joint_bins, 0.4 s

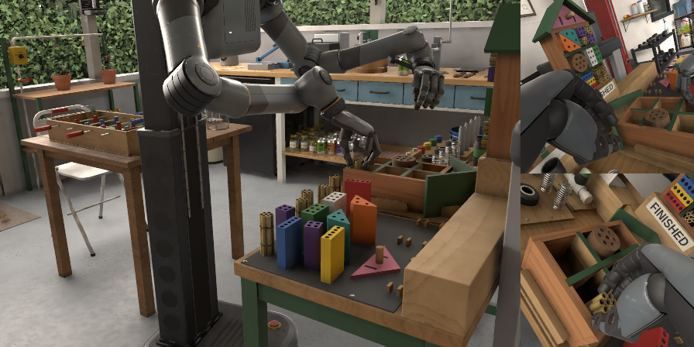R joints 25 44 -70 117 1 -68 73, 453 -43 100, 0 1 -100, 98 20 0, 22, tips 17 28 124, 25 67 125, 6 66 125, -13 41 61. L joints 18 33 0 89 93 -78 -44, 570 204 210, -7 -53 -85, -52 74 -42, 10, tips 17 -34 123, 25 -60 124, 6 -60 125, -14 -60 121. Torso joints 784. Base. Camera 702 -1224 441, -38 88 -29, 92 39 -3

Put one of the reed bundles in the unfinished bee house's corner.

128 128 128 128 128 128 128 74 128 124 128 128 132 128 128 132 128 128 128 128 128 128 128 128 128 128 128 25 128 128 128 128 128 128 128 128 128 128 128 128 128 128 128 128
